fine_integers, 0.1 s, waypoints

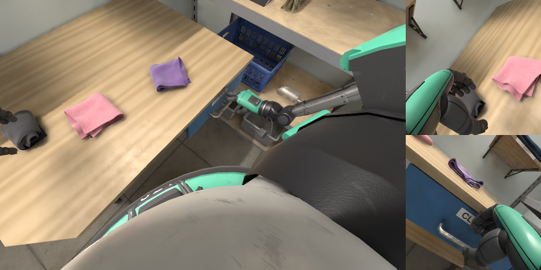R 340 -339 747, 47 18 -87, 81 32 50, 32, tips 15 23 125, 21 70 125, 4 71 125, -12 70 122, -27 73 109. L 424 265 954, 14 -2 -99, -98 16 -15, 62, tips 15 -9 125, 21 -86 126, 4 -86 126, -13 -86 122, -28 -88 109. Base. Head -30 62. Camera 96 -32 1295, 31 -23 -92, -50 -87 5
34014,-33920,74679,15626,22986,6068,3187,1488,2348,12454,2106,7004,12521,404,7066,12493,-1235,7034,12186,-2719,7275,10934,42402,26499,95430,-19703,23188,-1714,6200,1511,-866,12474,2116,-8565,12563,365,-8568,12551,-1277,-8606,12172,-2756,-8815,10895,0,0,0,-5232,10819

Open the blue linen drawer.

34554,-33714,73640,15669,23042,5929,3183,1506,2347,12460,2095,6977,12519,401,7058,12496,-1237,7027,12189,-2729,7319,10934,42429,26497,95410,-19708,23193,-1710,6170,1521,-922,12473,2113,-8585,12562,369,-8587,12554,-1274,-8626,12172,-2749,-8786,10912,3,4,0,-5211,10792
